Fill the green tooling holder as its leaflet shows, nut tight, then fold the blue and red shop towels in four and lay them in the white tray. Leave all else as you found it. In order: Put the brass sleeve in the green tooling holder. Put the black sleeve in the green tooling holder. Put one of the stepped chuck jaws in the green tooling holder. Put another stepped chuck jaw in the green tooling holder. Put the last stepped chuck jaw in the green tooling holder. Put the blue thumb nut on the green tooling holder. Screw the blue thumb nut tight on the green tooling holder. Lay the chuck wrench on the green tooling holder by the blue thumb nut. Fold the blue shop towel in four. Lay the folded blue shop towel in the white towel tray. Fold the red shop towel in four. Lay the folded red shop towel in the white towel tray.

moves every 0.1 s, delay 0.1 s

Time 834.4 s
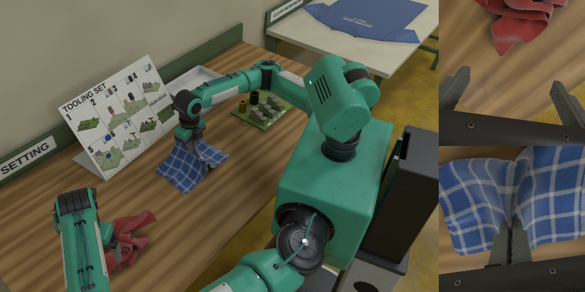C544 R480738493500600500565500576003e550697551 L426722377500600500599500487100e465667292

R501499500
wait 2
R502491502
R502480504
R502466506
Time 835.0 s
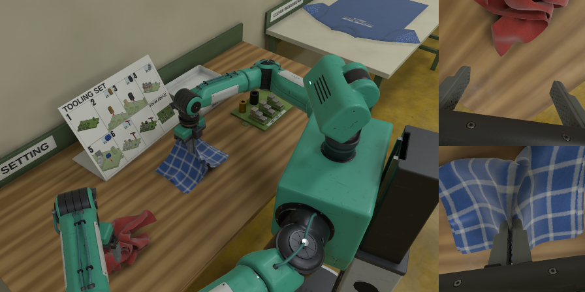C544 R480735493500600500565500576003e550694551 L426722377500600500599500487100e465667292

R503455509e500470504
R504451510499500500500e504459506
R503450510e505455504 Le498499503
R503449510e507454503
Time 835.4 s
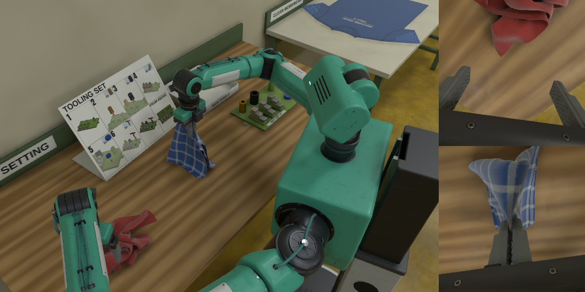C544 R481716497500600499565501576003e552678554 L426722377500600500599500487100e465667292

R504450511e509459502
R505453516500500501500e511464501
R505457523499500501500e517469503
R507465532498501501500e520480505
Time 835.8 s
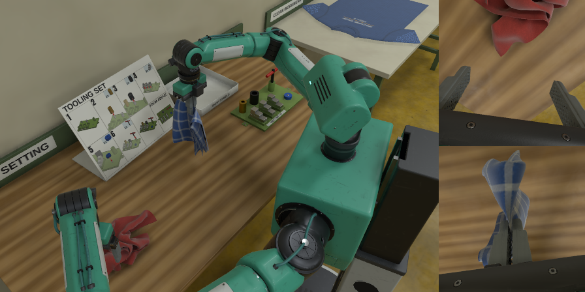C544 R482694503499600499565502576003e558661555 L426722377500600500599500487100e465667292

R510474539499501501500e525486507
R511483545499500502500e528490508
R511488548498500502500e529498509
R512492549498500502500e524504508
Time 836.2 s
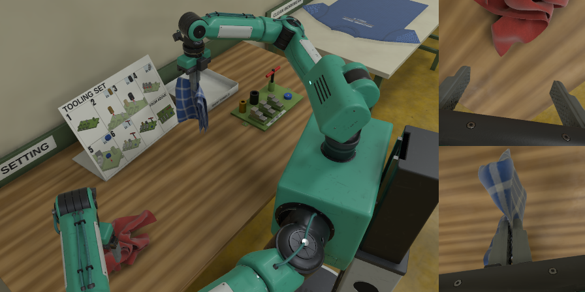C544 R486684521497600496565505576003e571657558 L426722377500600500599500487100e465667292

R511493549498500502500e522506507
R510493548498501502500e520506506
R509493548499501502500e515504504
R507494549499500502500e512504503
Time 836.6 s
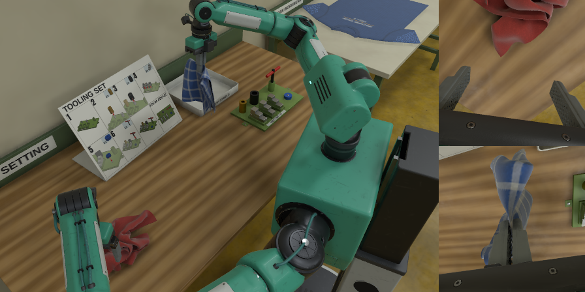C544 R490681543494599492565510575003e580659561 L426722377500600500599500487100e465667292

R504494549498500502500e505501501
R497495549498501502500
R490497547499501502500
R481502543499500502500
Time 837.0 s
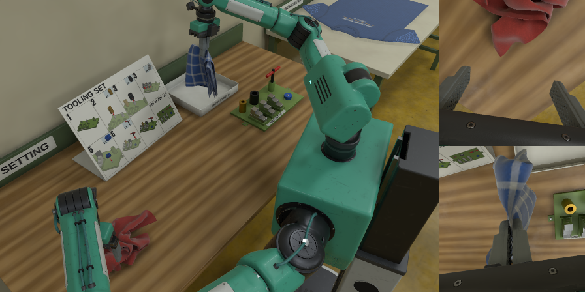C544 R491679562491599489565514574003e581660561 L426722377500600500599500487100e465667292

R475507539499500502500
R473517535499500502500
R475526531499501502500
R478533526499501502500
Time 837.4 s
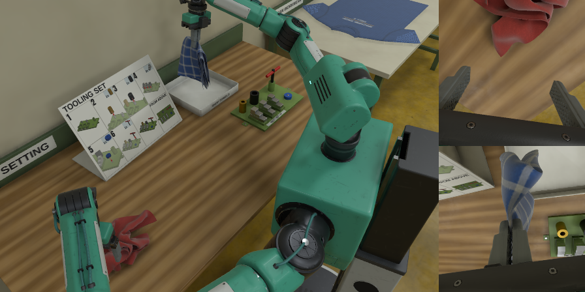C544 R479685582489598485565518574003e566661558 L426722377500600500599500487100e465667292

R481536522e473511492
R486530516500500501500e479508492
R491519509
R495509503
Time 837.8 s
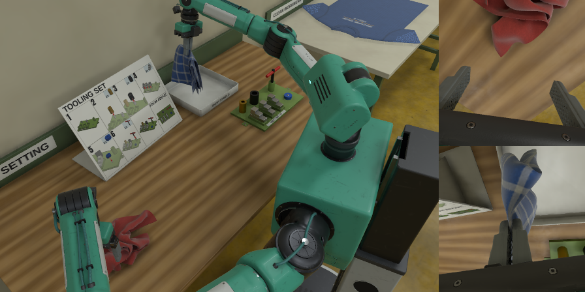C544 R472699592487598484565520573003e558665555 L426722378500600500599500487100e465667292

hold
R501499499500500501500
hold
hold
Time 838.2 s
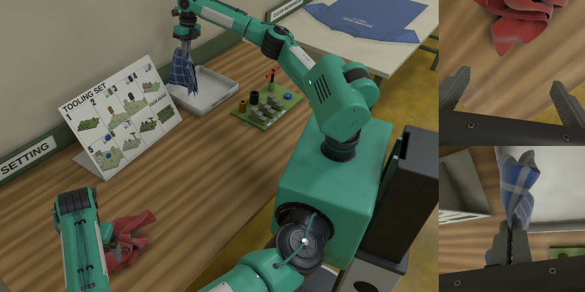C544 R471700592487598485565520573003e558665555 L426722377500600500599500487100e465667292

hold
hold
hold
hold
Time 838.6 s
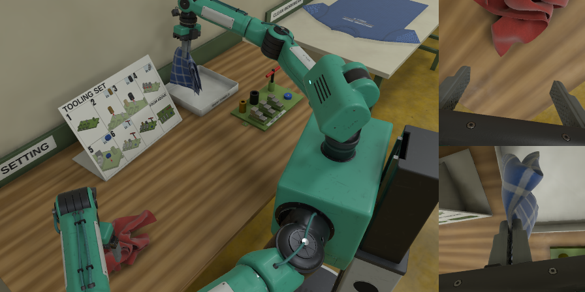C544 R471700592487598484565521573003e558666555 L426722377500600500599500487100e465667292

hold
hold
hold
hold
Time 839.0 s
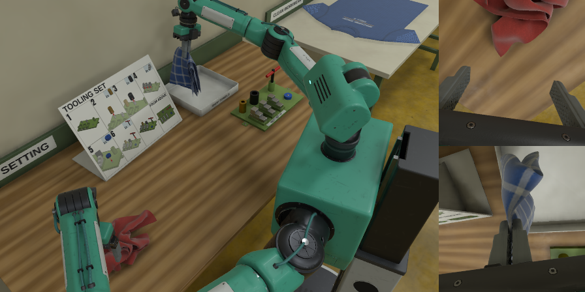C544 R471700592487598484565521573003e558666555 L426722377500600500599500487100e465667292

hold
hold
hold
hold
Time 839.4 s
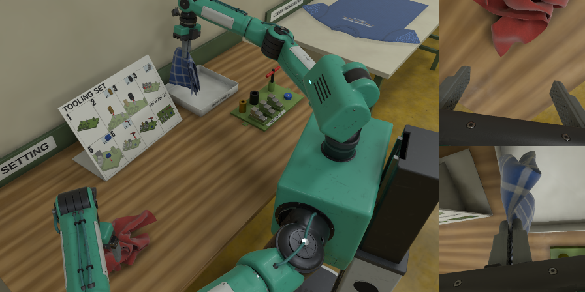C544 R471700592487598484565521573003e558666555 L426722378500600500599500487100e465667292

hold
hold
hold
hold
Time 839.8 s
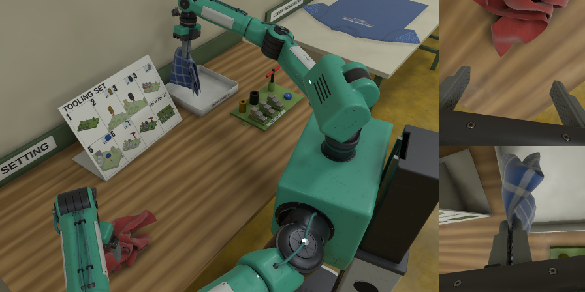C544 R471700592487598484565521573003e558666555 L426722377500600500599500487100e465667292

hold
hold
hold
hold
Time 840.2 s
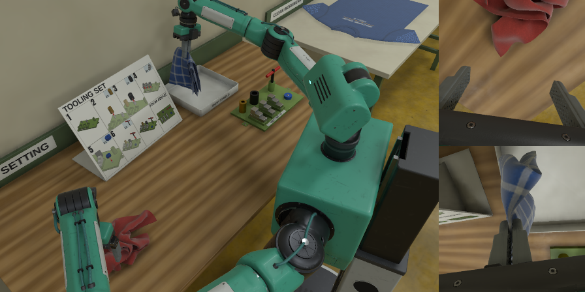C544 R471700592487598484565521573003e558666555 L426722377500600500599500487100e465667292

hold
hold
hold
hold
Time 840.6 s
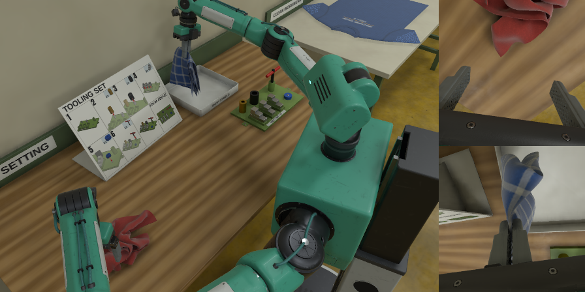C544 R471700592487598484565521573003e558666555 L426722377500600500599500487100e465667292

hold
hold
hold
R501500499
R500506498
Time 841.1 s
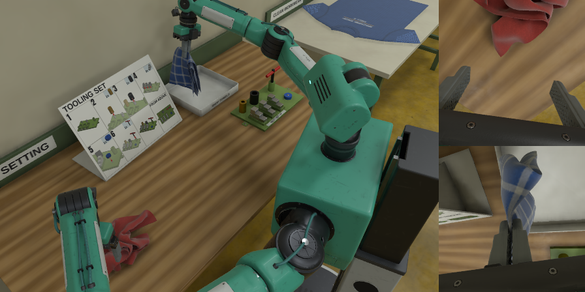C544 R471700592486598484565521573003e558666555 L426722377500600500599500487100e465667292

R499514496499500501500
R498524495498500502500
R498532496497500503500
R503536502
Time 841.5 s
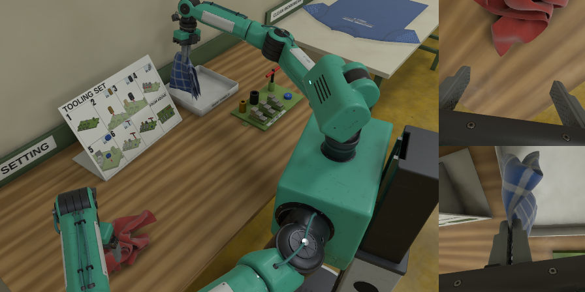C544 R470707591485597483565522573003e559669556 L426722377500600500599500487100e465667292

R510536508498500502500
R516533515
R520530521e507512503
R522529524e504510502
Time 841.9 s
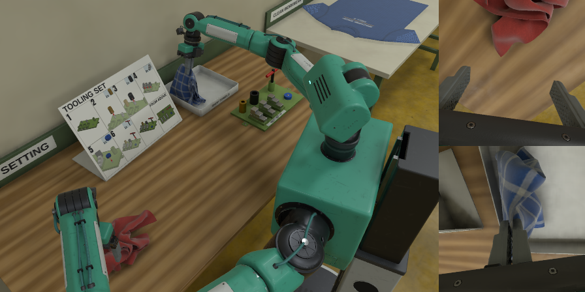C544 R474724596483596480564526572003e564679559 L426722378500600500599500487100e465667292

R523529523e505513501
R523529523e502512501
R523528524
R522527523
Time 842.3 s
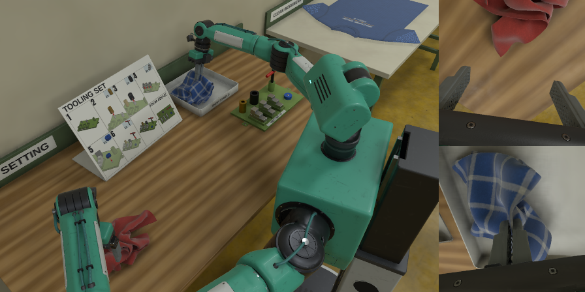C544 R484738607483597480564526572003e567684560 L426722378500600500599500487100e465667292

R521526521
R516521516
R511514511
R506506505
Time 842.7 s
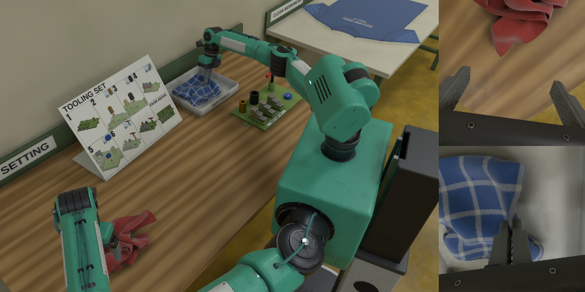C544 R492749616483596480564526572003e565688559 L426722378500600500599500487100e465667292

hold
hold
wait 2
R501498498
R501498497
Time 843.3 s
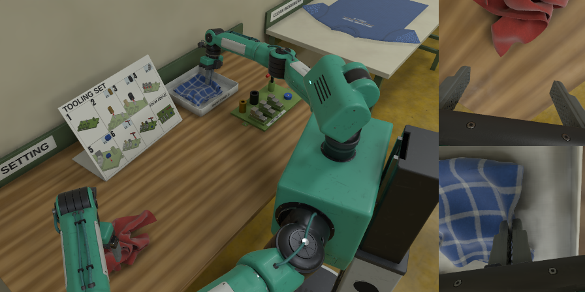C544 R493750617483597481564526572003e565688559 L426722378500600500599500487100e465667292

hold
hold
hold
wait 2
R500498498500500500519
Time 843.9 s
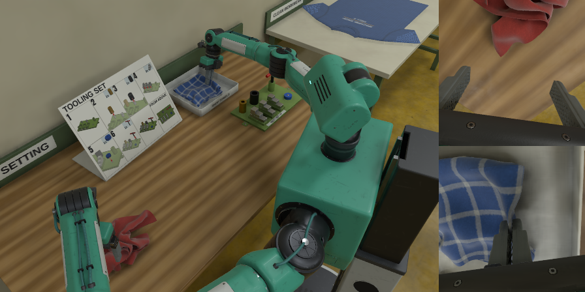C544 R493749616483597481564526572003e566688559 L426722378500600500599500487100e465667292

R499498497
R499499497
R500498497
R501491498
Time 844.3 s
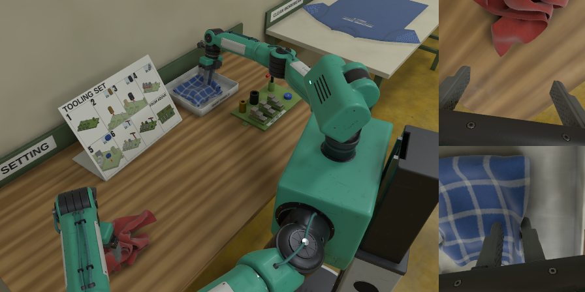C544 R492749616483597481564526572022e566688559 L426722378500600500599500487100e465667292

R501483499
R502472500
R503464500
R502459500
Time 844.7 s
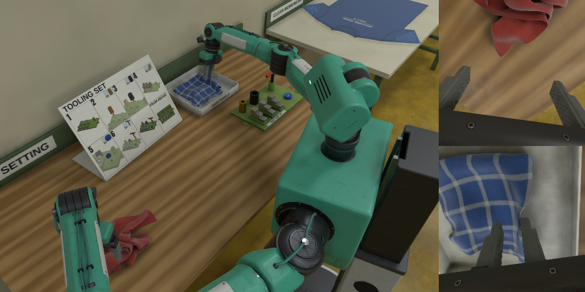C544 R492740616483597481564526572022e567686560 L426722378500600500599500487100e465667292

R502461499
R501470499
R501479499
R501489499
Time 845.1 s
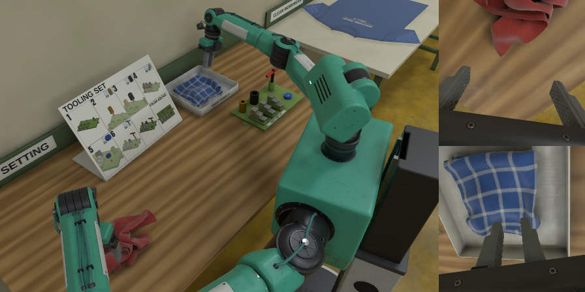C544 R492725616483597480564526572022e567678560 L426722377500600500599500487100e465667292

hold
R501499499
Re496496499
hold
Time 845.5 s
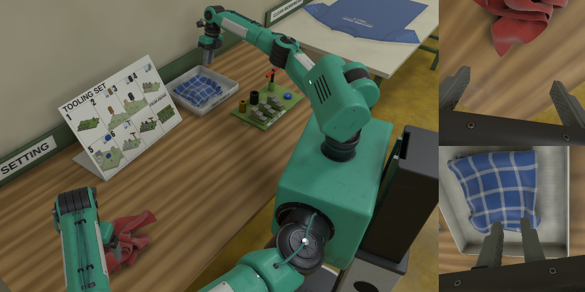C544 R492724616483597480564526572022e566677560 L426722378500600500599500487100e465667292

hold
R500499490501499500500 L502500502500494500500
R498500479501498499505 L504501505500487500497
R497500465501497499500e523500506 L507502510500479500500
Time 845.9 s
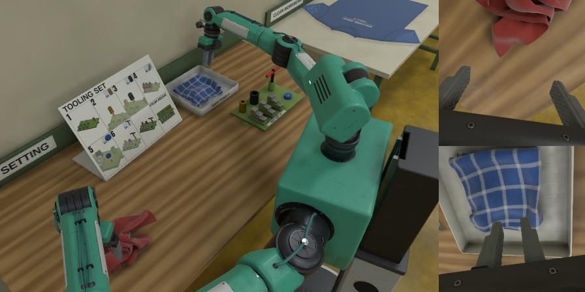C544 R492725612484597481563525573025e571678561 L427723379500600500600500497098e464667293

R494500453502496499505 L509503513500471500495
R494501448502496498500 L510504514501468500500
R493501447501496498504 L509504514501468500497e493497511
R493501447501495499500 L509504515501467500500e492495514
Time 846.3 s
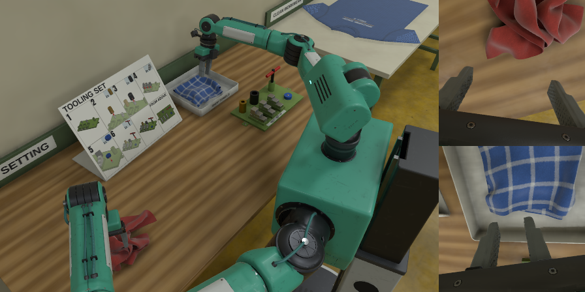C544 R489725594487598483560521577034e580678563 L430724384500600500593500536090e462667296

R493501447502495499504 L509504515500467500500e492497513
R493501446502495499500 L510504515500467500500e492498513
R493501447501495499504 L510504515501467500495e492499514
R493501447501495498500 L510504515501467500500e493498512
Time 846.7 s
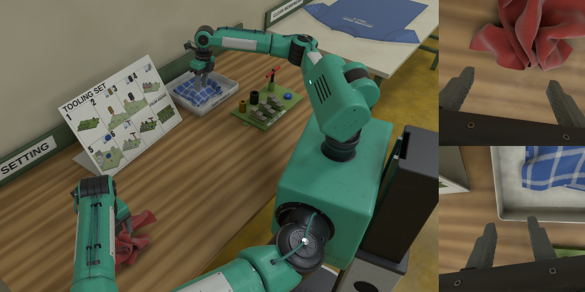C544 R485726568490599486553517583042e583678564 L434727392500600500558501581085e458665302

R492502447502495498504 L509504515501467500497e493498513
R492501447502495499500 L509503515501467500500e493498514
R493501448502495499503 L510503515501467500497e493498515
R493501448502496499500 L510503515501467500500e493498515
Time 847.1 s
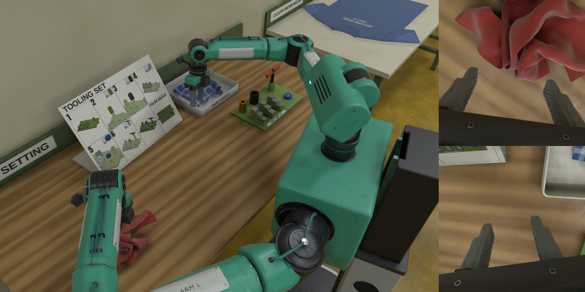C544 R482728544494599489547513587049e577678563 L438729399500600500511500599079e455664308

R493501447502496499504 L509504515500467500497e492498517
R492501448501495499500 L510504515500467499500e493498515
R492501448501495499504 L510504515501467500500e494499514
R493501448502495499500 L509504515501467500500e494499515
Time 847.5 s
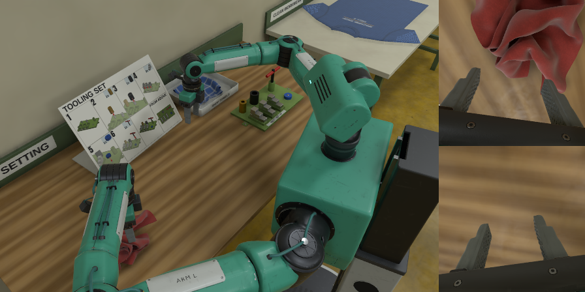C544 R478729521496600492542509590057e567677560 L442731406500600500461500592076e453663314

R493501448503495499504 L510504515501468500495
R493502448502495499500 L510504514500468500500
R493502448502496499503 L509504514500469500500
R493501448502496499500e464497481 L507503511501476500500
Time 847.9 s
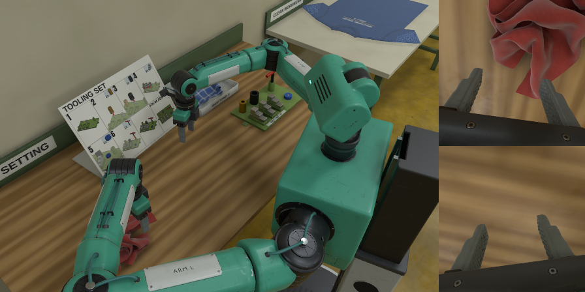C544 R474730498498600496535505593064e552677553 L446733413500600499422500563071e450662321

R493501449502495499504e463496478 L505501507501484500500e498498508
R493501449502495499500e462499475 L504499503500492500500
R494501452502496500500e465499474 L502499501500498500500
R495501462502497500500 L501500500
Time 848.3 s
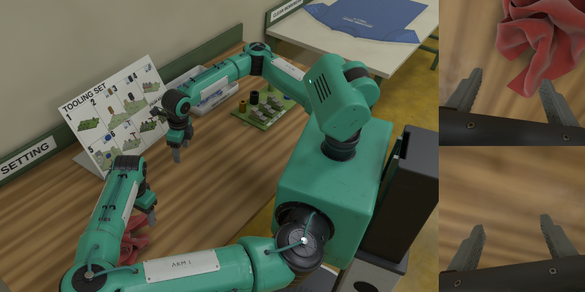C544 R471730478500600499529501596068e539676546 L447733415500600499414500550071e450661323

R497500475501497500500
R499498488
hold
hold
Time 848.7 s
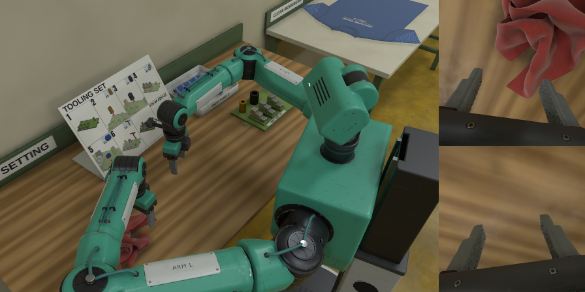C544 R470731469500600500526500597068e531675539 L447734414500600500414500551071e450662323

hold
R501499500
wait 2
R501500501
hold
R501499501
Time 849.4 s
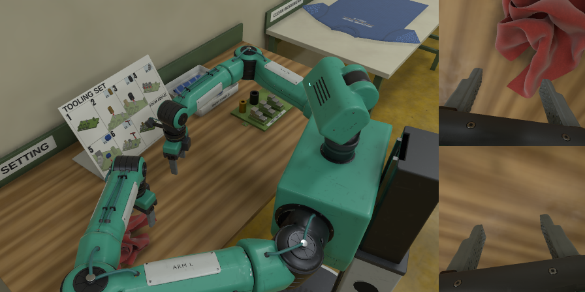C544 R470731469500600500526500597068e531676539 L447734414500600500414500551071e450662323

hold
hold
L501506498500499500490
L500514496500498500472
L498523495
